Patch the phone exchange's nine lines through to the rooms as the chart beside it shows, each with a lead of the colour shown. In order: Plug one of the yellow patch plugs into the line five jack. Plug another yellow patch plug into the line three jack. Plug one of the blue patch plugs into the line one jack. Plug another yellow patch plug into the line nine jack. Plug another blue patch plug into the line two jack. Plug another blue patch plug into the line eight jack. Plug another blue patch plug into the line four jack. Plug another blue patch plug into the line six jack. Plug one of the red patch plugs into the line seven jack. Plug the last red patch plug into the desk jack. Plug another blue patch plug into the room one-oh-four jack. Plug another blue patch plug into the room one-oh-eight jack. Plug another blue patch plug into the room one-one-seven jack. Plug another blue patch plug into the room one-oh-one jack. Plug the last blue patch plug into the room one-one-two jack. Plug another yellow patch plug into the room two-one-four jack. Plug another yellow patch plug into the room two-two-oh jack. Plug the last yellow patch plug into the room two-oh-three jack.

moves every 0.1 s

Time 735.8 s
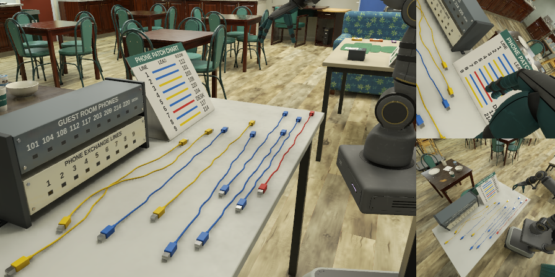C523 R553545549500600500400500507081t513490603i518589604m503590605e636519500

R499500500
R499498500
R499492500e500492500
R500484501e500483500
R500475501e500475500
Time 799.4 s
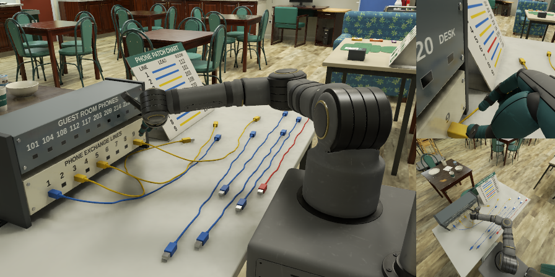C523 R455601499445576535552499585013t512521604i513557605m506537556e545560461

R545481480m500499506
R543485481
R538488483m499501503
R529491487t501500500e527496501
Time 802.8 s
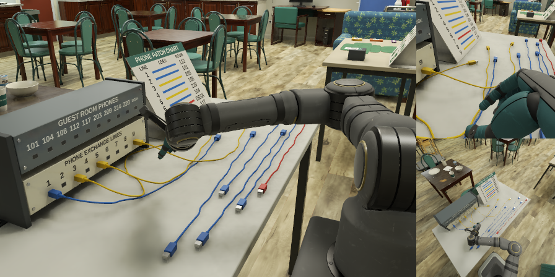C523 R475595448445576535552499585014t513521604i513558605m505536562e566557420

R502501494500494500500
R503501490500490500500
R504502487500486500500
R505502483500482500500
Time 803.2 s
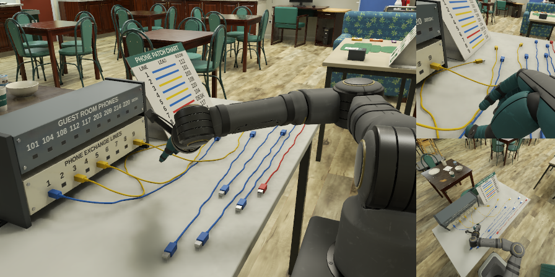C523 R476596445441576528542499591014t513521604i513558605m505536562e570556420

R507503481500479501500
R507503479500477501500e535501491
R507503478500476500500e537503490
R507503477499476500500e535502489
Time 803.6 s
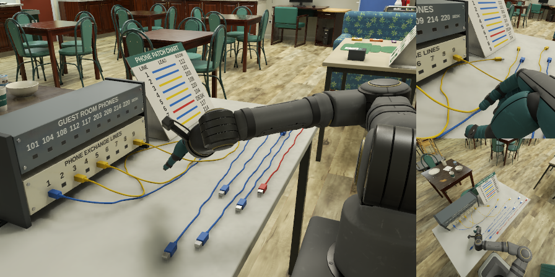C523 R478597438436576512517498598014t513521604i513558605m505536562e581556417

R507503477499476500500
R507503477499476501500
R506503478500476501500
R506503478500477501500
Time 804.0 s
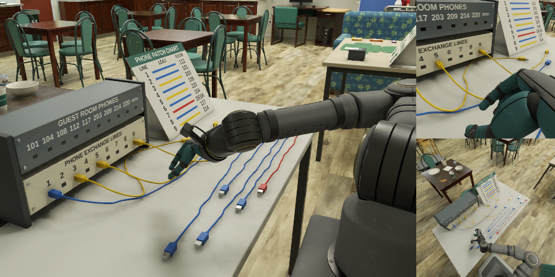C523 R480598429435575494490499600014t513521604i513558605m505536562e592555413

R506504479499476500500e524492485
R505504478499476500500e519489487
R505504479499476500500e516485488
R505504478499476501500e512479489
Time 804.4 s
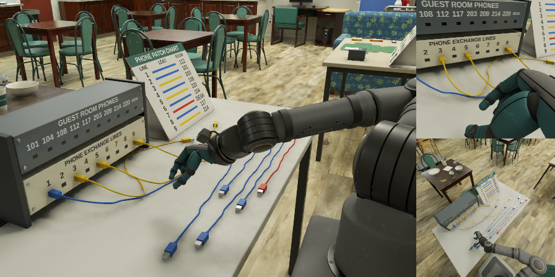C523 R482599422439575477464499593014t513521604i513558605m505536562e599551409

R506506478499476500500e507474490
R505507478499476500500e502466492
R505508479499476500500e490459495
R504511480499476501500e479448497
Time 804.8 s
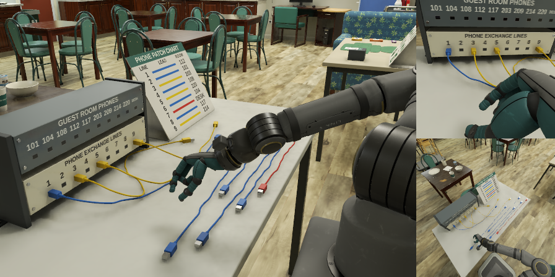C523 R485602414447575460440500580014t513521604i513558605m505536562e600542406

R504514482499477501500
R502517486499477501500
R501518490500478500500
R500517495500479500500
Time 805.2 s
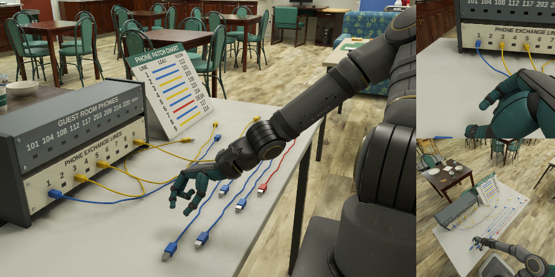C523 R486607408459574448421500562014t513521604i513558605m505536562e586523406

R500515498500482500500
R500513499500485500500
R500510500500490500500
R499506500500494499500
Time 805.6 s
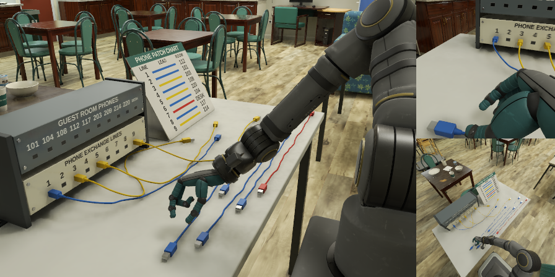C523 R486612408467574442412499548014t513521604i513558605m505536562e574520408

R499503500
hold
hold
hold
R498502494
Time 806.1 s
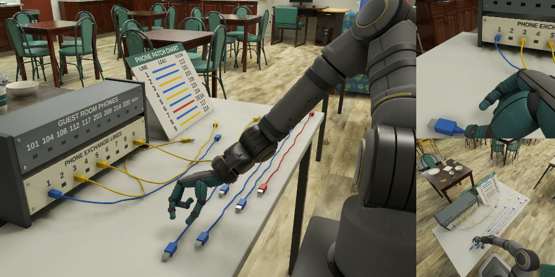C523 R486612408469575441412500547014t513521604i513558605m505536562e573520408

R495505488
R492509480
R490512477499500501500
R491515477
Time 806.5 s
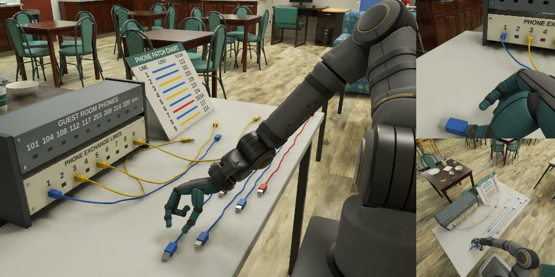C523 R484615403469574441412500547014t513521604i513558605m505536562e575524410

R492517481
R495516487
R497514493
R499509497
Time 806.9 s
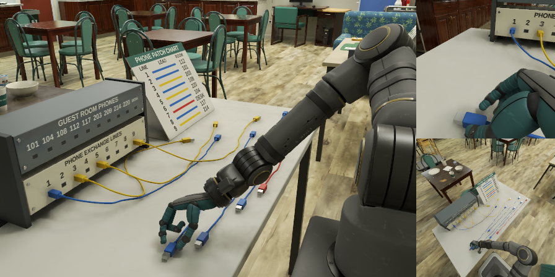C523 R482620398468574440412500547014t513521604i513558605m505536562e578533414

hold
hold
hold
hold
Rt500504500i500497500
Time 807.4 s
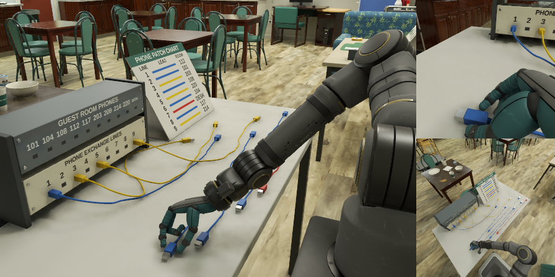C523 R482621397468574441412500547014t513521604i513558605m505536562e578535415

hold
Rt500504500i500496500
Rt500504500i500496500
Ri500496500
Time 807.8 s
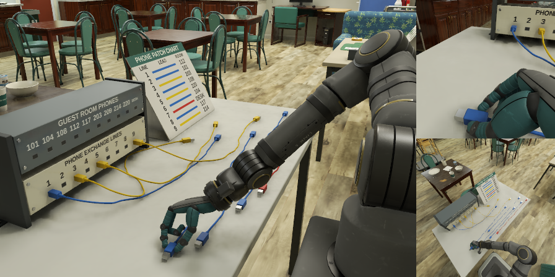C523 R482621397468574441412500547007t513526604i513553605m505536562e578535415

Rt500503500i500496500
Rt499500500i500499500
Rt500504499i500496499m500500499
Rt500508497i501492497m500500497
Rt501509497
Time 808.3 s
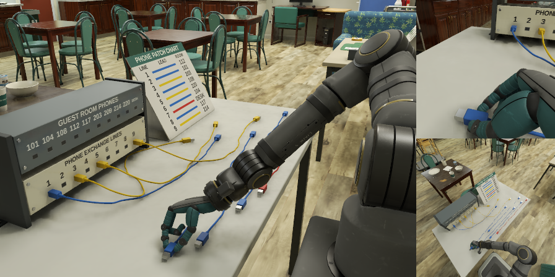C523 R482621397468574441412500547005t513527604i513551605m505536560e578535415

Rt501509497i502491497m500500497
Rt501509498i501492498m500500497
hold
Rm500500497
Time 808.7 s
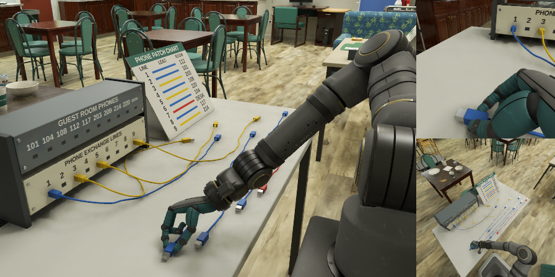C523 R482621397468574441412500547004t513527604i513552605m505537556e578535415

hold
hold
R501493504m500500498
R501486508500502500500
R499480512500507500500
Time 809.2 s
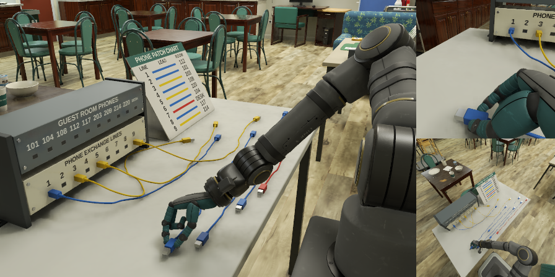C523 R482618399467574441412500548004t513528604i513552605m505537554e578532414

R496479514500513500500m500501498
R490480516500518500500
R485482518500521500500
R479484519500523500500
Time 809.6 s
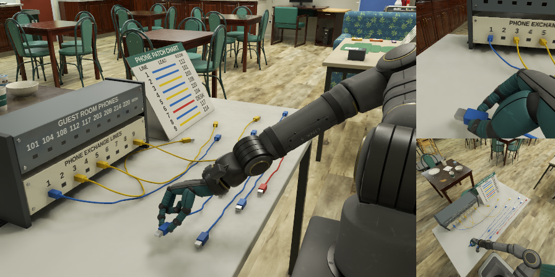C523 R479612404457574448423500564005t513528604i513552605m505538553e588539413

R475486521500525500500
R472489521501526500500e498571503
R471491520501526500500e485561504
R470493518501526501500
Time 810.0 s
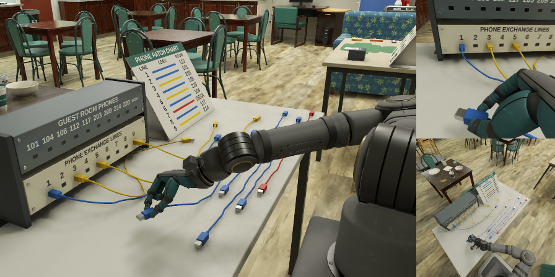C523 R470609411445574462444500583005t513528604i513552605m505538553e590562414

R470494517500525501500e466529509
R469495517500525500500e458514512
R468495516501525500500e452507512
R467496515501525500500e448497512
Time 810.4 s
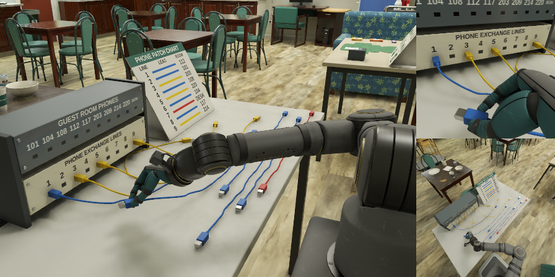C523 R460607417437574479469500595005t513528604i513552605m505538553e578570417

R467495515501525501500e446495509
R467496515501525501500
R467496515501525500500
R467497515501525500500
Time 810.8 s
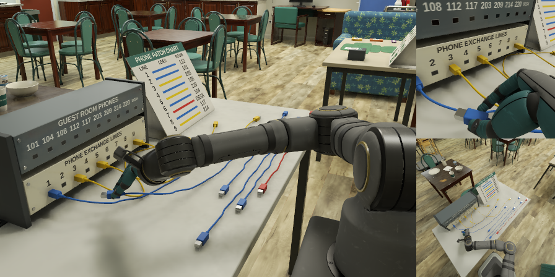C523 R449606423433574498497500600005t513528604i513552605m505538553e561569419

R466499515501525500500
R466500515501524500500
R466502514500524500500
R466504513500524500500e441505477
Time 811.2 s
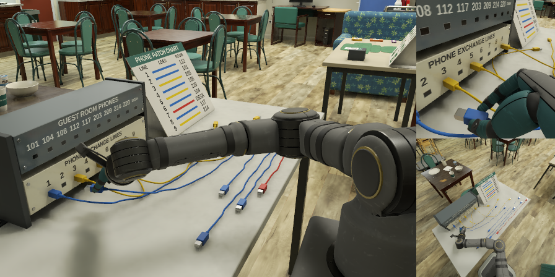C523 R438606429435575516525500597005t513528604i513552605m505538553e542569416

R467506512501524500500
R470508511501522500500
R474508509501519500500
R478508508501514500500
